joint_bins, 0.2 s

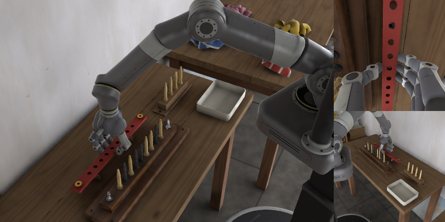R joints -46 61 1 76 -15 48 14, 516 483 876, 3 1 -100, 92 38 3, 33, tips 0 -28 175, 30 27 177, 0 28 177, -30 27 177. Torso joints 878. Base. Camera -414 982 1965, 58 -47 -66, -62 -78 1

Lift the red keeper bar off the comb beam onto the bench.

128 130 128 128 128 126 129 30 128 128 128 128 128 128 128 128 128 128 128 128 128 128 128 128
